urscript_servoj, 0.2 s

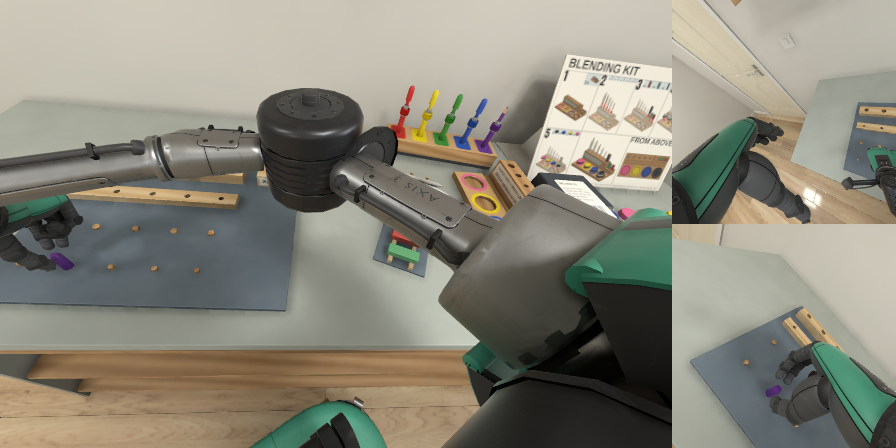R joints 98 -7 -92 74 49 -87 94, 548 161 850, 1 3 -100, 98 -19 0, 23, tips 15 27 125, 24 66 125, 7 66 125, -10 41 66, -21 38 59. L joints 147 49 -79 82 84 -114 45, 485 288 1289, 0 0 -100, -95 -30 0, 96, tips 15 12 123, 21 -106 124, 4 -106 125, -13 -107 122, -28 -104 102. Torso joints 175. Base. Head -32 39. Camera 163 -46 1214, 51 -42 -76, -52 -84 11
servoj([1.7048, -0.1143, -1.6040, 1.2857, 0.8506, -1.5229, 1.6373]) # right
rq_move(193) # right
set_thumb([0.015, 0.027, 0.125]) # right
set_index([0.024, 0.066, 0.125]) # right
set_middle([0.007, 0.066, 0.125]) # right
set_ring([-0.010, 0.041, 0.066]) # right
set_little([-0.021, 0.038, 0.059]) # right
servoj([2.5637, 0.8515, -1.3774, 1.4322, 1.4677, -1.9887, 0.7864]) # left
rq_move(0) # left
set_thumb([0.015, 0.012, 0.123]) # left
set_index([0.021, -0.106, 0.124]) # left
set_middle([0.004, -0.106, 0.125]) # left
set_ring([-0.013, -0.107, 0.122]) # left
set_little([-0.028, -0.104, 0.102]) # left
set_torso([0.175])
set_base([0.000, 0.000, 0.0000])
set_head([-0.5658, 0.6825])

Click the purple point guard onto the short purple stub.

servoj([1.6803, -0.1152, -1.6206, 1.2810, 0.8288, -1.5051, 1.6499]) # right
set_thumb([0.015, 0.027, 0.124]) # right
set_little([-0.021, 0.039, 0.059]) # right
set_base([0.000, 0.000, -0.0001])
set_head([-0.5659, 0.6811])
